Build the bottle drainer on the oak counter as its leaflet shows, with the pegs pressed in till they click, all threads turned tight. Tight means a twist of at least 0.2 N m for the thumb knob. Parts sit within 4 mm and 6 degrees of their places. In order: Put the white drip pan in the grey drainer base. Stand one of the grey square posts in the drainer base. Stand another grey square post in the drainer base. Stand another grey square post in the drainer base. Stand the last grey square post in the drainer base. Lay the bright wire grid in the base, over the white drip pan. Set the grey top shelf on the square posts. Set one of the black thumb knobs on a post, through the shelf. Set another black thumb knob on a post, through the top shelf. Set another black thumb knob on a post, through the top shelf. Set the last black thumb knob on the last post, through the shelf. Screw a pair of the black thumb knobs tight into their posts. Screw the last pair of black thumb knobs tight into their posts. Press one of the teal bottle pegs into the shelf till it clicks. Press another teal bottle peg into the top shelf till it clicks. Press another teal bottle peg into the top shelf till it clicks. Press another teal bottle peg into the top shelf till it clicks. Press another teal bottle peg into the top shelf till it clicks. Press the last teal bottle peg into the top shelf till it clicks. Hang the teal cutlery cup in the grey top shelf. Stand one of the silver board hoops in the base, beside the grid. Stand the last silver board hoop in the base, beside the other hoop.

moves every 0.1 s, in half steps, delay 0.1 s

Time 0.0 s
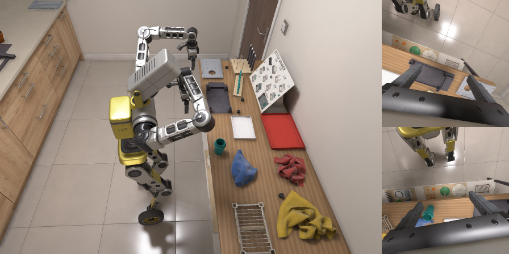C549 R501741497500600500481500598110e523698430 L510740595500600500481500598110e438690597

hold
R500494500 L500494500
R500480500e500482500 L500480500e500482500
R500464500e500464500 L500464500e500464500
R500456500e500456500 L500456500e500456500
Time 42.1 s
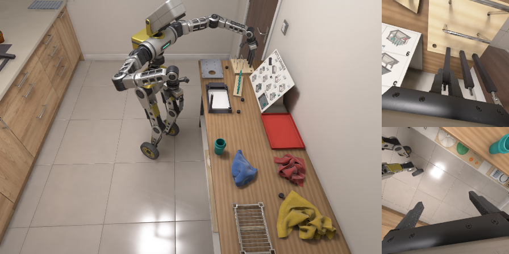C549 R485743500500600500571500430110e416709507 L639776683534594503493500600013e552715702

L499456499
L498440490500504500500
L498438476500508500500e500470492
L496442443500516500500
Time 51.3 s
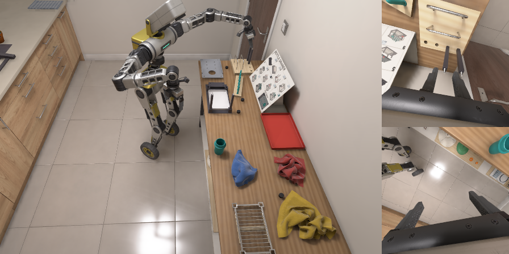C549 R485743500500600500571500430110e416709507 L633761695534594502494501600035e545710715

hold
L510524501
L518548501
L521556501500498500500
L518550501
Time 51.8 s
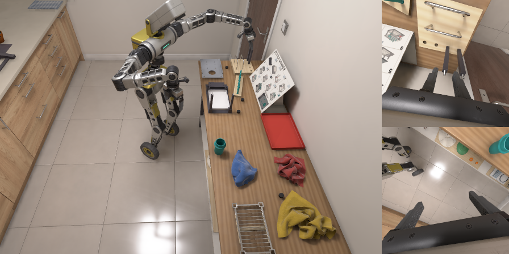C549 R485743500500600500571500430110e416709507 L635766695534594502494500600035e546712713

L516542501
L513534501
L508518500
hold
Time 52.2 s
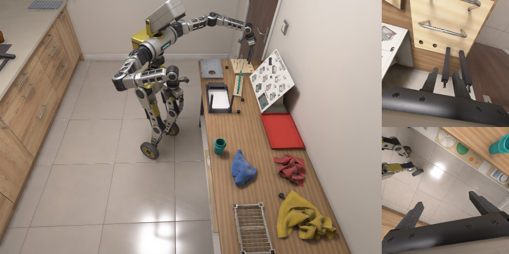C549 R485743500500600500571500430110e416709507 L638776695534594502493500600035e549716708

L500500500
L500500500500500500465
hold
hold
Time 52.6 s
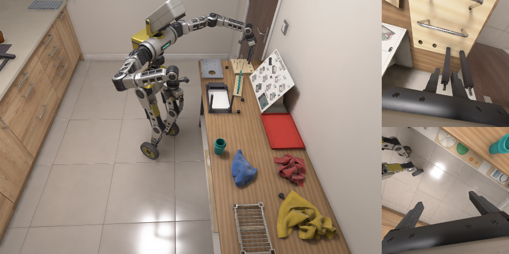C549 R485743500500600500571500430110e416709507 L639776695534594502493501600013e549716708

hold
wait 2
L500478500
L499456499e499476501
L497434497
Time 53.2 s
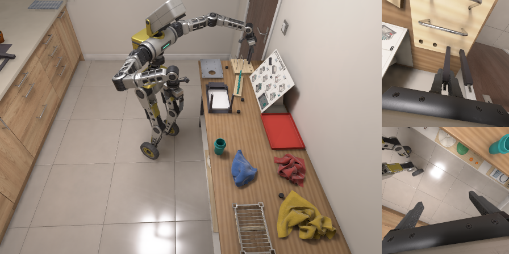C549 R485743500500600500571500430110e416709507 L639773695534594502493501600013e549715708

L493422493
L481414482
L468412469
L451424453501502501500
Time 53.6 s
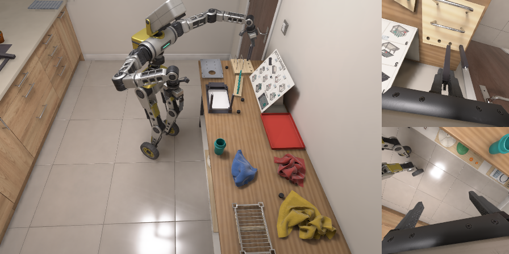C549 R485743500500600500571500430110e416708507 L636757693534594502493501600013e548709710

L437442439
L428464431e478482526
L424480426
L422494425
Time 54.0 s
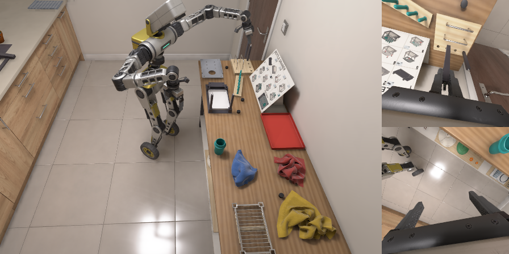C549 R485743500500600500571500430110e416709507 L620745677534594502494500600013e542704717

L421504424499502501500
L421512424
L422516422
L422522422500502500500e505490489
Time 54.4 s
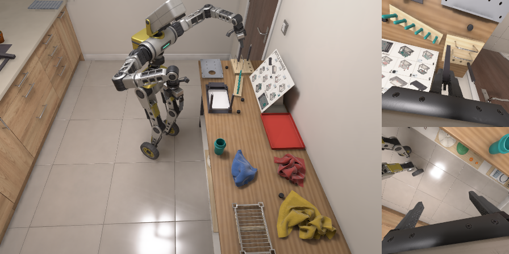C549 R485742500500600500571500430110e416709507 L605746664535594502495500600013e541704718

L424524424e508486483
L422526425499502501500e514488474
L422528425e518488467
L424526426e520484459
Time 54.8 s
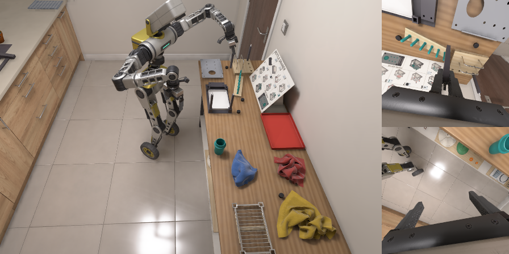C549 R485742500500600500571500430110e416708507 L589751647535594502496500600013e543702715

L424526426e522482452
L424526426500502500500e523482442
L424526426e523482433
L425526425499502501500e521482426
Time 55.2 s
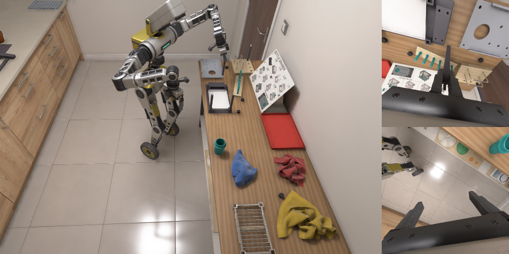C549 R485743500500600500571500430110e416708507 L572757631535594502496500600013e548698704

L427524426
L428524431
L435522437500502500500
L450516451
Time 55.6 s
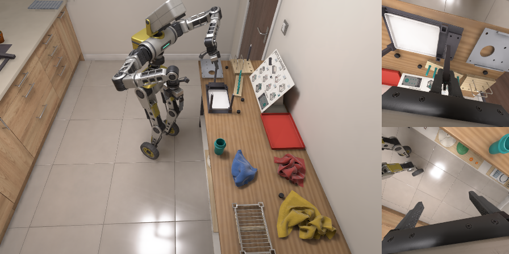C549 R485743500500600500571500430110e416708507 L555763614535594501497500600013e553695682

L465510467
L483506483
hold
L500500500
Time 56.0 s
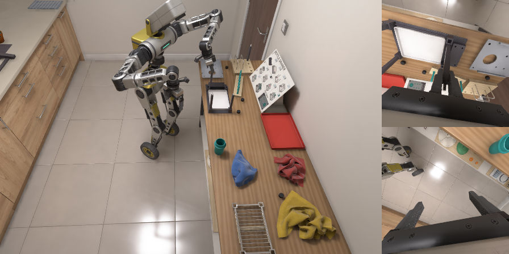C549 R485743500500600500571500430110e416708507 L550764610535594501498500600013e553695676

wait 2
L497502500
L492504500e499494496
L489506500
L489504500
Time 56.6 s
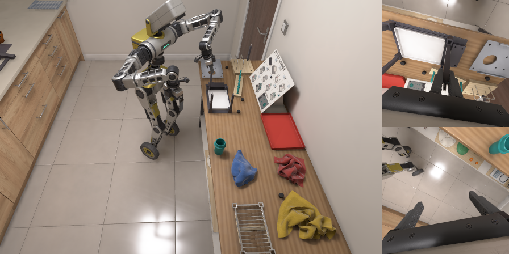C549 R485743500500600500571500430110e416708507 L550765610535594501498500600013e553695675

L490506502
L492506500
L493508499
L493508499
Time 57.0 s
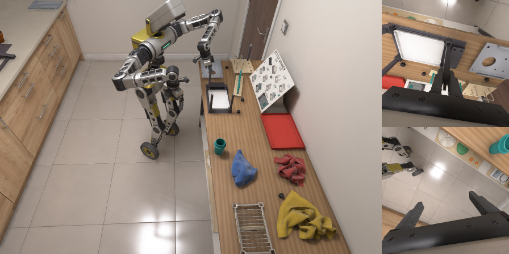C549 R485743500500600500571500430110e416708507 L547766610535594501498500600013e553695674

L494510500
L499512501
L500512500
L500512500
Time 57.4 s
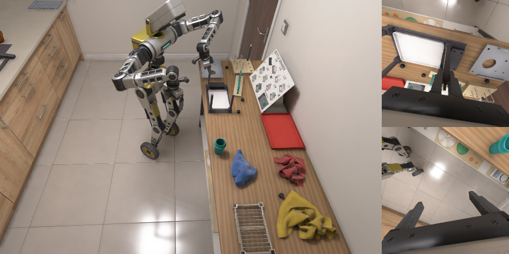C549 R485743500500600500571500430110e416708507 L546769610535594501498500600013e554696673

L500510500
L500510500
L500510500
L500512500
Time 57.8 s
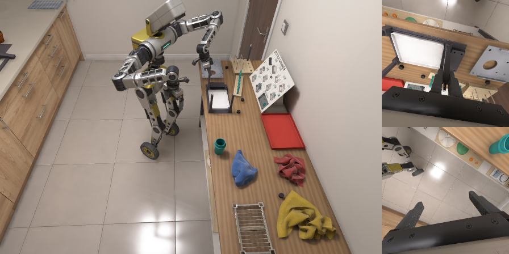C549 R485743500500600500571500430110e416708507 L547771610535594501498500600013e554697673

L500512500
L500512500
L500510500
L500510500
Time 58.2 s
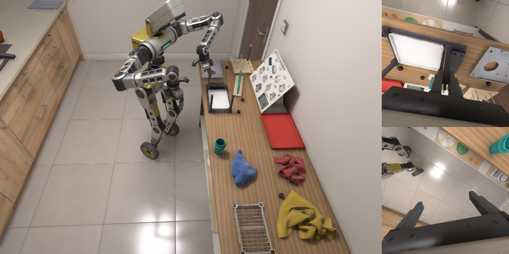C549 R485743500500600500571500430110e416708507 L547774610535594501498500600013e554699672

L500512500
L500512500500500500515
hold
hold
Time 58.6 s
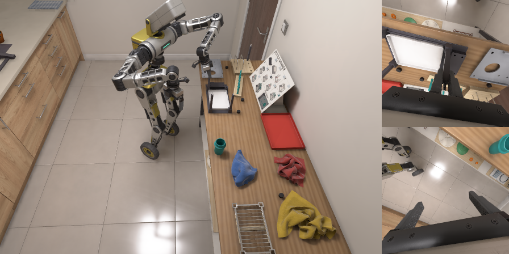C549 R485743500500600500571500430110e416708507 L547776610535594501498500600021e555700672

hold
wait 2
L494478500
L490454502e492472509
L503432514e488462533
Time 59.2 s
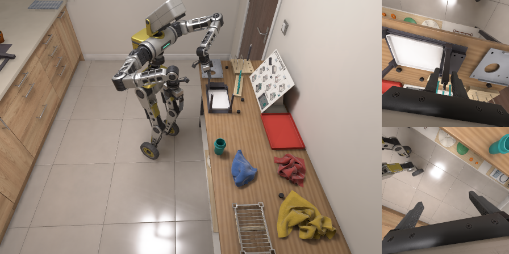C549 R485743500500600500571500430110e416708507 L546774610534594501498500600028e555699672

L523424531e487466560
L546432553e487482585
L561448570e485498599
L571466579e482514605
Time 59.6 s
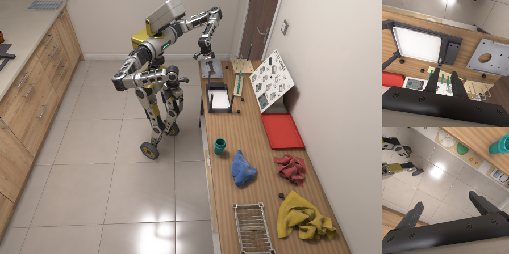C549 R485743500500600500571500430110e416708507 L551760616535594500498500600028e552693684

L574478582501498501507e478524601
L576488585e475532592
L576494585500498500500e470534585
L576498585
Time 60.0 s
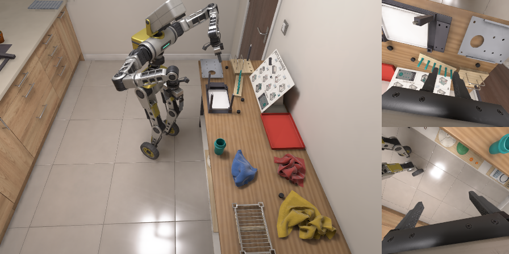C549 R485743500500600500571500430110e416709507 L566754634534594501497500600035e547697705

L575502584501498499500
L575506584
L576508585501498499500
L576508585
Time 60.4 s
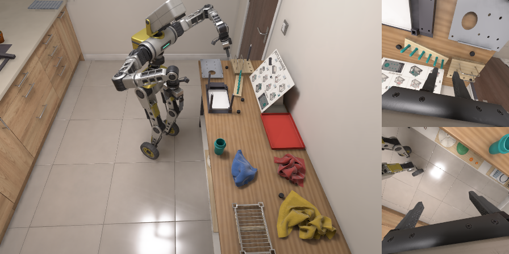C549 R485743500500600500571500430110e416708507 L585755654534594501496500600035e539707722

L574510585
L575510584e482512522
L575510584500498500500
L575510584
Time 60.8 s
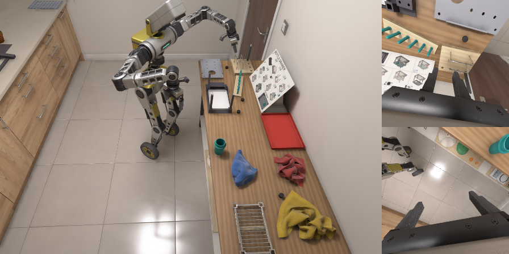C549 R485743500500600500571500430110e416708507 L599757670534594501496500600035e536711726

L575510584501498499500
L575510584
L575510584
L575510581500498500500
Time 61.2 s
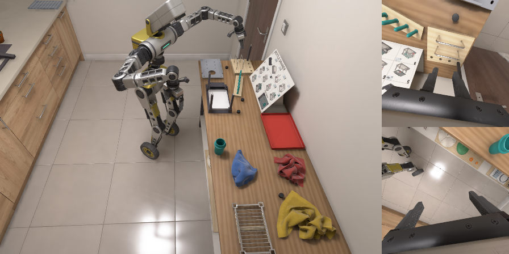C549 R485743500500600500571500430110e416708507 L615759689534594502494500600035e536712727

L572508575
L558506558e522488468
L540504542
L522498521
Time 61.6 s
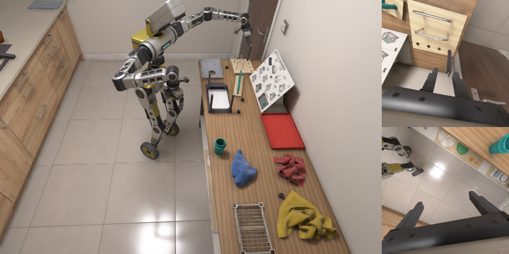C549 R485743500500600500571500430110e416708507 L629761705533594502494500600035e541711721

hold
L503500497500500497500
hold
hold
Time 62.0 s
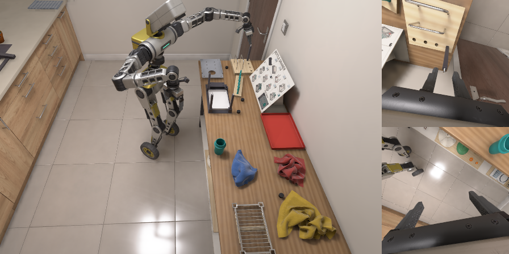C549 R485743500500600500571500430110e416708507 L632761708534594502494500600035e542710719

L510524498
L520548500500498500500
L523556500
L518550501
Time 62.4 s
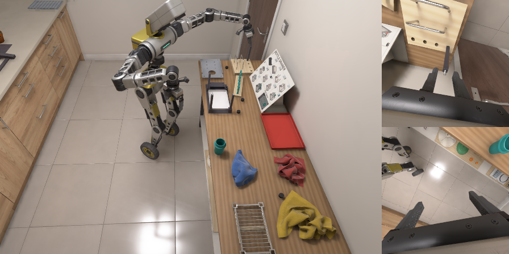C549 R485743500500600500571500430110e416708507 L635768708534594502493500600035e545713716

L516542501
L513534501
L507520501
L503506500
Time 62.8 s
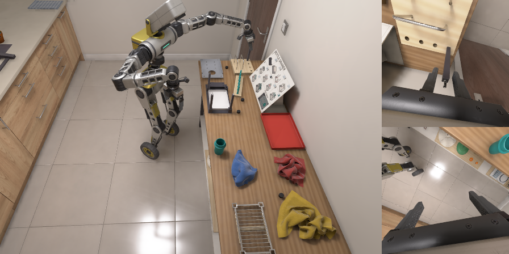C549 R485743500500600500571500430110e416708507 L638776708534594502493500600035e547716712

hold
L500500500500500500465
L500500500
hold
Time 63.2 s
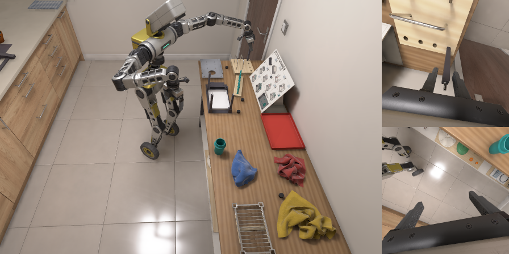C549 R485743500500600500571500430110e416708507 L638776708534594502493500600014e548716712

hold
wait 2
L500478500
L500456497
L498442487
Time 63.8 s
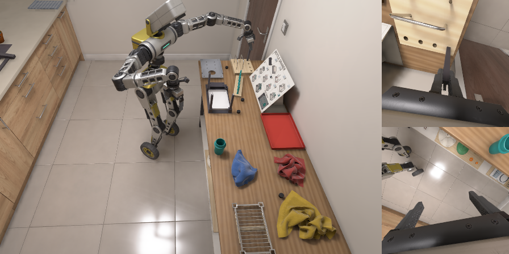C549 R485743500500600500571500430110e416708507 L638773708534594502493500600013e547714712

L497440472
L495444445e504468490
L490452415501502501500
L484462401
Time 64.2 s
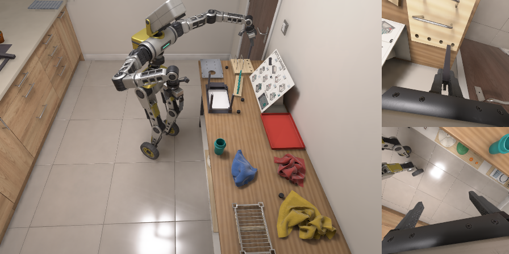C549 R485742500500600500571500430110e416708507 L637763701534594502493500600013e547710712

L481470398500502500500
L476476399
L470480399e505480480
L466484400e507478476
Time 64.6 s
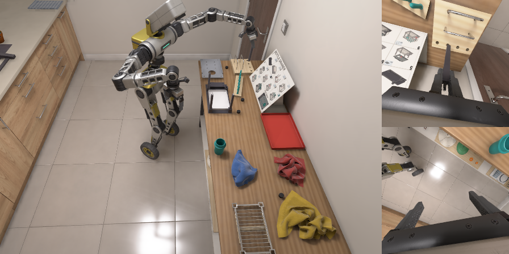C549 R485743500500600500571500430110e416708507 L632755677534594502494500600013e549705707

L463486400499502501500e507478473
L457488400e507484473
L452490403500502500500e505480472
L447490408
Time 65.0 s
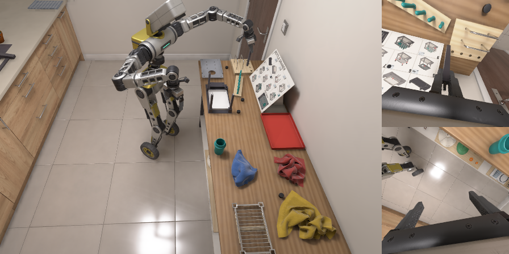C549 R485743500500600500571500430110e416708507 L625753658534594502495500600013e550701702

L443492409500502500500
L440496412
L438500415499502501500
L432502418e504482465
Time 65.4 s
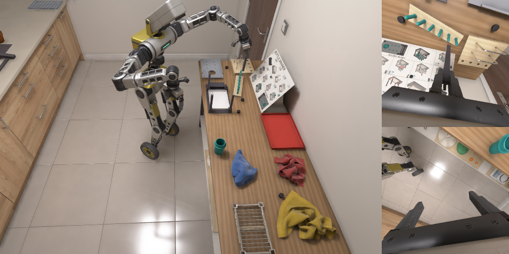C549 R485743500500600500571500430110e416708507 L613751639534594502496499600013e551698696

L426506421500502500500e502480463
L425512425e504486459
L427522429e505492457
L432538440499502501500e506500459
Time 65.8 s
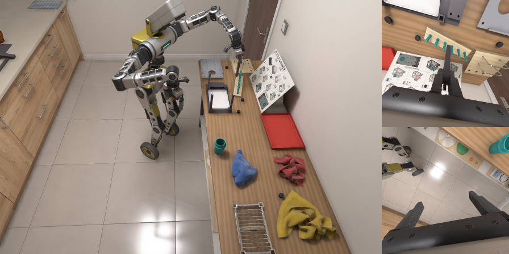C549 R485743500500600500571500430110e416708507 L596753620535594501497500600013e552694685

L443548453
L464548471
L483540486
L493524496
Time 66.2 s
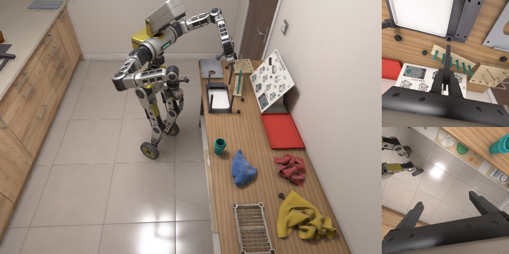C549 R485743500500600500571500430110e416708507 L586763611534594501498500600013e554696680

hold
L500498500
hold
hold
hold
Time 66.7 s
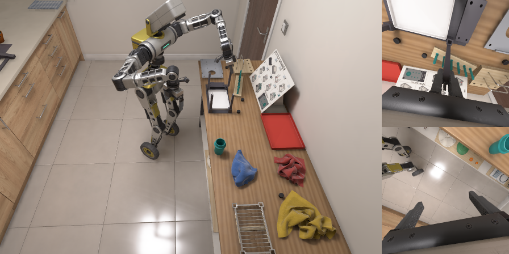C549 R485743500500600500571500430110e416708507 L585765611534594500498500600013e554697680

L497500500
L494504500
L492506500
L492506500
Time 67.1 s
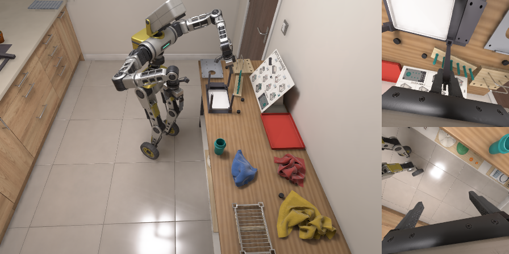C549 R485743500500600500571500430110e416708507 L584765611534594500498500600013e554697680

L492506500
L492506500
L492508500
L494510500
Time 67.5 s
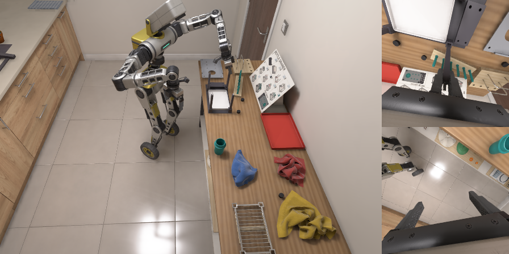C549 R485743500500600500571500430110e416708507 L582766611534594500498500600013e554697680

L497510500
L499510501
L500510500
L499512499
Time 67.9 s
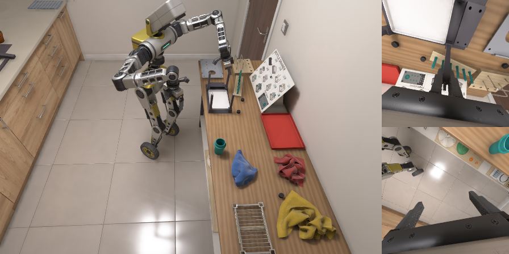C549 R485743500500600500571500430110e416708507 L582769611534594501498500600013e554698680

L499510499
L500510500
L500510500
L500512500
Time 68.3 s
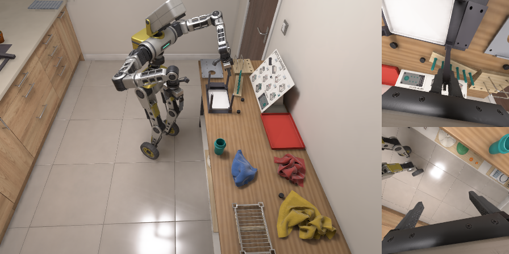C549 R485743500500600500571500430110e416708507 L582771611534594501498500600013e555699679

L500512500
L499510499e500498494
L499510499
L499510499
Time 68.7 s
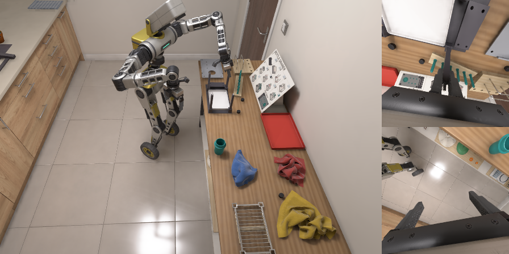C549 R485742500500600500571500430110e416708507 L582774611534594501498500600013e555700679

L500512500
L500510500
L500508500500500500515
hold
